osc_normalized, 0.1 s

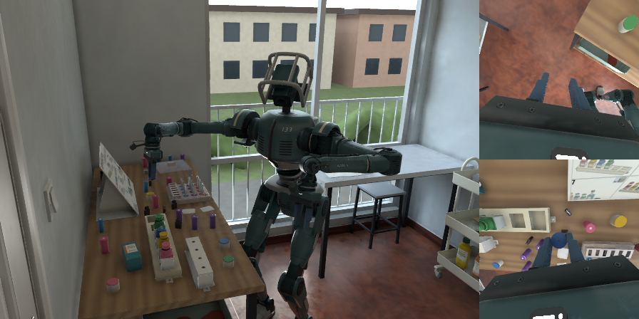R 466 -435 206, 12 3 -99, -40 -92 -7, 29. L 445 324 197, 26 5 -97, -32 -94 -13, 40. Base. Camera 1577 896 853, -76 -57 -32, -60 80 1

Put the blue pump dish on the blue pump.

[0.098, 0.146, -0.009, 0.010, -0.046, 0.145, 0.72, 0.000, 0.000, 0.000, 0.000, 0.000, 0.000, 0.27, 0.000, 0.000, 0.000]
